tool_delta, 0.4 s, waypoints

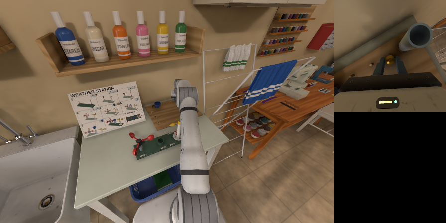R 90 635 902, 1 93 37, 100 0 -2, 31. Base. Camera 660, 0 65 76, 100 0 0

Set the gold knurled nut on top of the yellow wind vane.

R501500496500500500469 B500500500
